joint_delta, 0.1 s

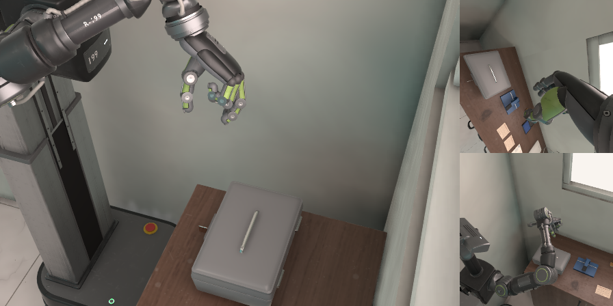R joints 145 57 67 92 -86 -96 4, 477 -252 455, -14 -45 -88, 93 24 -27, 46, tips 16 18 114, 26 82 114, 6 79 114, -12 46 64, -26 44 58. Torso joints 833. Camera 752 -898 1100, -24 64 -73, 94 33 -2

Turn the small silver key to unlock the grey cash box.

R481452471538483482422482t500509500i500491500m500488500r500500501l500500500
